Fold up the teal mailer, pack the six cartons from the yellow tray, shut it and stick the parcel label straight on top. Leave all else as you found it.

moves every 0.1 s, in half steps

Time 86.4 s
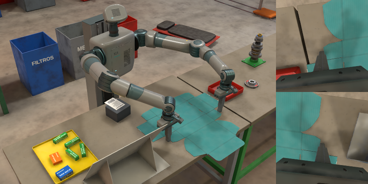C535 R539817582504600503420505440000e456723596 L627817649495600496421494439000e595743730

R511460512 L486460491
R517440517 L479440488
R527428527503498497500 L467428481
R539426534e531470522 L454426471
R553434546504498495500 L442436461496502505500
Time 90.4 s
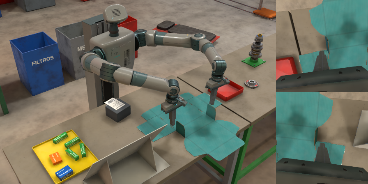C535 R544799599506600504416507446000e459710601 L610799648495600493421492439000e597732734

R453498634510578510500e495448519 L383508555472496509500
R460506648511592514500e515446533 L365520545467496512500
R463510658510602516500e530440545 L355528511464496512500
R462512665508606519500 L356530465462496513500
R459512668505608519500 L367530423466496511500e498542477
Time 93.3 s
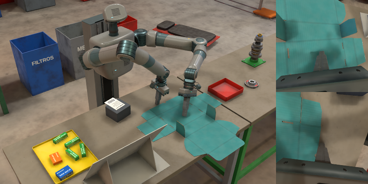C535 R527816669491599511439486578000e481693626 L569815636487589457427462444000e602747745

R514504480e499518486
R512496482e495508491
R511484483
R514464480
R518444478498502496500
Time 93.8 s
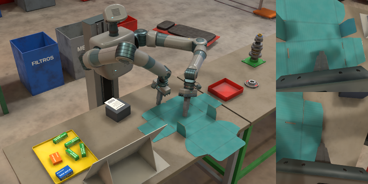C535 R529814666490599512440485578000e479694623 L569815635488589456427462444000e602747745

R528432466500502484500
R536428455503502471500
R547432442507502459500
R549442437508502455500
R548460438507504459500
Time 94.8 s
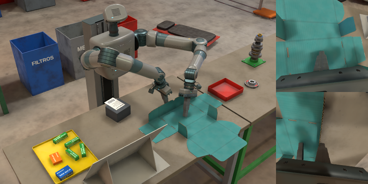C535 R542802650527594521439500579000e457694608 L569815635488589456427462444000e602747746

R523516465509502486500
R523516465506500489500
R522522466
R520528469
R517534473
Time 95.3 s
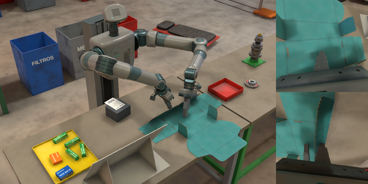C535 R547805643533591525439500579000e454702603 L569815635488589456427462444000e602747746

R513536477
R510528485
R502518494
R488496511
R475474531497500503500
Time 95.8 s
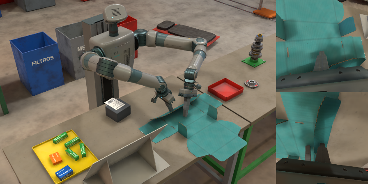C535 R548807642533591525439500579000e455705602 L569815635488589456427462444000e602747745

R457468553493500512500
R447470568487500523500e539422560
R447478568484498536500e560428572
R455482562486498540500e567448567
R469488542490498531500
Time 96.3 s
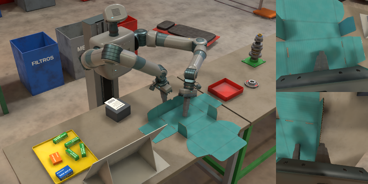C535 R538802654514598516439496579000e462691613 L569815635488589456427462444000e602747745

R482492522
hold
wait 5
R499500502
hold
hold
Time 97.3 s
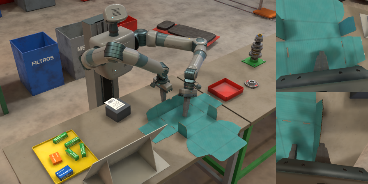C535 R537801656510598515439494579000e465689616 L569815635488589456427462444000e602746746

R455510495502498504500
R411520482505498507520e444516458
R377526452508498512500e402550418
R370526423510498513500e377578401
R376524399510498513500e363598396
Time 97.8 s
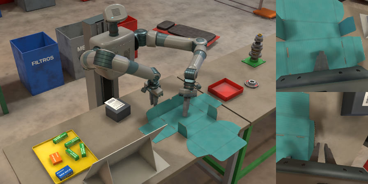C535 R518805648504598520438487578020e452695605 L569815635488589456427462444000e602747746

R392522389505498509500e368586419
R435516396496498502500e397572443
R483508407486500491532e440548469
R521502430479500485500
R541500456477500484540
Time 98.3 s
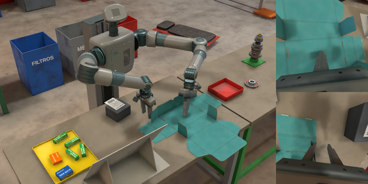C535 R510808628507599514437493578059e431708593 L569815635488589456427462444000e602747746

R550500486483500489537
R561498508
R572498522
R579500533
R572500545e582496525
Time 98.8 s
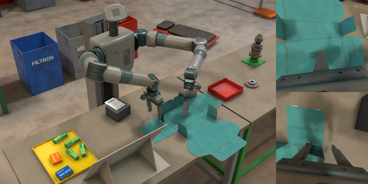C535 R524808631510599509438500578085e442707596 L569815635488589456427462444000e602746745

R561500552498500499490
R548500549
R538498539500500497475
R530498527501500498500
R522500520501500498472
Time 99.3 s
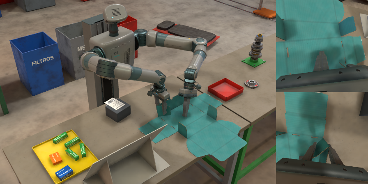C535 R533808639511599508438500578038e455706601 L569815635488589456427462444000e602746745

R516500515
R511500512500500500477
R509498505
R507498503
L495518503
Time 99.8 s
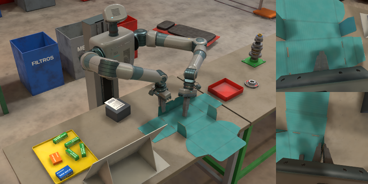C535 R534808640511599508438500579008e457706602 L569815635488589457427462444000e602746746

hold
hold
R506498502500498500510
R503498505498498499504
R499500504498498499528
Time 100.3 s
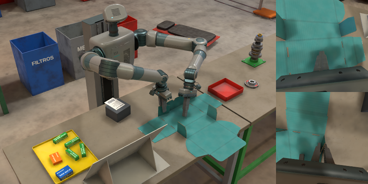C535 R535808641511599508438500578013e458706602 L569815635488589456427462444000e602746745

R491500498
R487500487500498500540
R479498475500500500535
R469500465500500500532
R456500456
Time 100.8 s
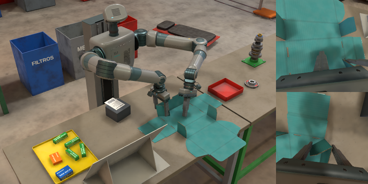C535 R532808637511599508438501578085e454706601 L569815635487589456427462444000e602747746

R445492450e435502476
R445452450e426482484
R458408450500494500460e425470491
R494388444497466500460e453504485
R531396430496432502460e495536483
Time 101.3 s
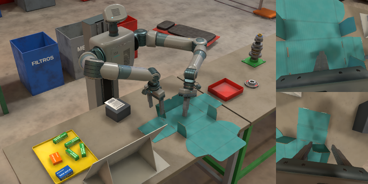C535 R524794626511599508430502572085e439703597 L569815635488589456427462444000e602747746

R563422419496408502500e539570483
R579442415497398500500
R585464417497396497478
R588482420498396496500
R588500420499396494500
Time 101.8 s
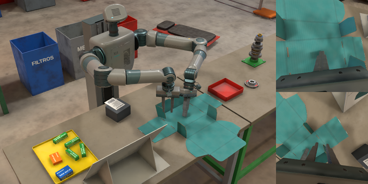C535 R541784608504599513400503507034e451715596 L569815635488589456427462444000e602746746

R586518423502400491500
R583534426503402490500
R577542431503412490500
R569542437502428491500
R560540445502446494500
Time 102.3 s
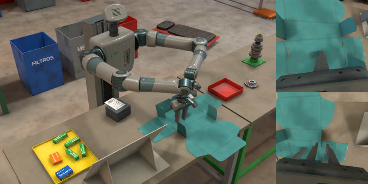C535 R557790593500598518416510447034e473727604 L569815635487589456427462444000e602746746

R542528464500466497500
R522518482
hold
hold
R500500500498500499500
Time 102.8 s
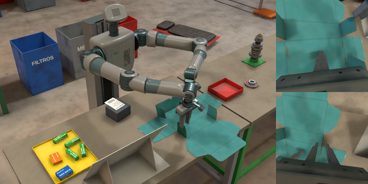C535 R561793590499598518422510438034e483731611 L569815635488589456427462444000e602746746

hold
R497508503
R494528508
R491546511500502500500
R491556511
R492548509
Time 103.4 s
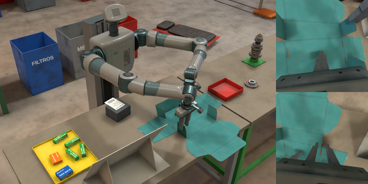C535 R561799591499598517422510438034e481734609 L569815635487589456427462444000e602746746

R495530506
R496512502500502500493
hold
R497500500500500500493
hold
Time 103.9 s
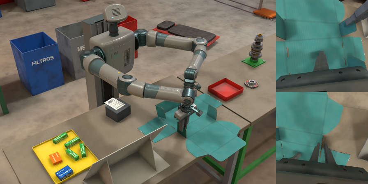C535 R560803591499598517422510439020e480736608 L569815635487589456427462444000e602746746

R499498502500500500493
hold
R499498502500500500495
hold
R497500500501500498497
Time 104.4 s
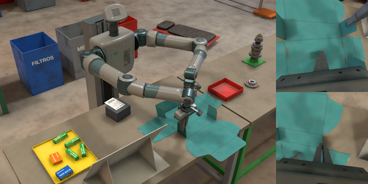C535 R560803591499598517422510439006e480736608 L569815635487589456427462444000e602746746

hold
hold
hold
R495494509497500500497
R490490515
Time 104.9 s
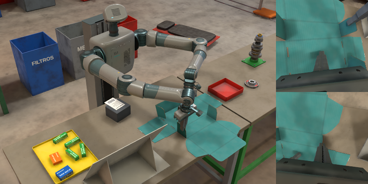C535 R560803591500599517421510439002e479736607 L569815635487589456427462444000e602746746

R481486526494500501500
R474482535496498502500e470478483
R469480544496498502500e468474482
R468482549497498503500e473476486
R466486555497498503500e473480486
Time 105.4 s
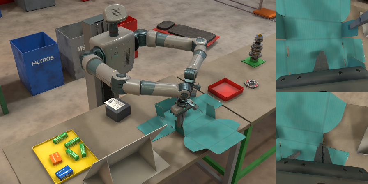C535 R555800596500600509421505439003e471730603 L568815636487589457427462444000e602746746

R466492558497498503500
R464502561497496503500
R464512561498496506500
R462522559499496504500
R465530556497496503500
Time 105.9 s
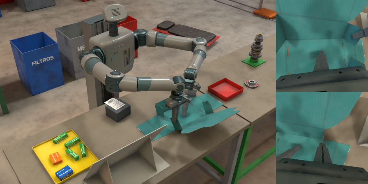C535 R549800606500600502420501440002e465726600 L568815636487589457427462444000e602746745

R464538554500496503500
R468544546502496501500
R473548540502496501500
R476548532
R484558523503496505500
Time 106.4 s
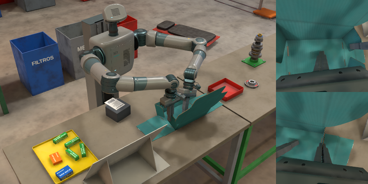C535 R543805614502600498421501439003e460726597 L568815636487589457427462444000e602747745

R495560509
R504560498e510530500
R505560494
R505554491
R501548493
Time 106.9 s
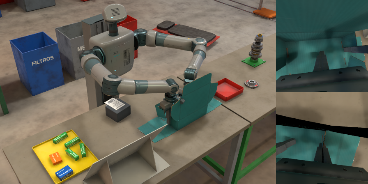C535 R543813615501600498421500438002e461730597 L568815635487589456427462444000e601747745

hold
hold
hold
hold
L496478505
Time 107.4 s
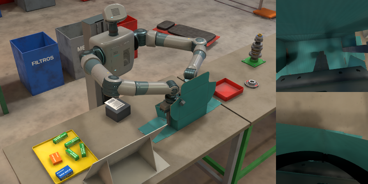C535 R543815615500600500422500438002e462731597 L568815635488589456427462444000e602747745

L498436509504506498500
L501390524508526491500
L506364546511552480520
L514388591515580471500
L521426633517600470500e511444560
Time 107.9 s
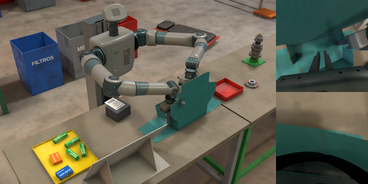C535 R543815615500600500422500438002e462731597 L569796642486592464412472461020e602736748

R497522497 L529462665519612474500
L531480677518616478500
L531486682518618484500
L530494679516618490500
L531512672515616497500e509514590
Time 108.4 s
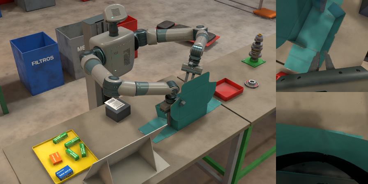C535 R543815615500600500422500438002e462732597 L575790678482598488408488537020e605732768

L530540653513608503500
L525582603512576504500
L523612547506542502500
L535596495497514495500
L550554466487504487532
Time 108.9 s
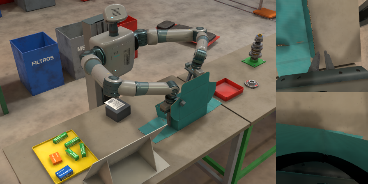C535 R543815615500600500422500438002e462732597 L581806697479598503437484576020e606741779

L548516454481500482500e500502500
L530502450479500481540
L503500446484500487533
L479498440491500492500
L462498433
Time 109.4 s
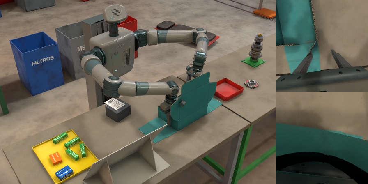C535 R543815615500600500421500438002e462732597 L587808687489599491437499577085e606742776

L448500427
L439500435
L435500450500500500490
L442500463
L454500471500500500476
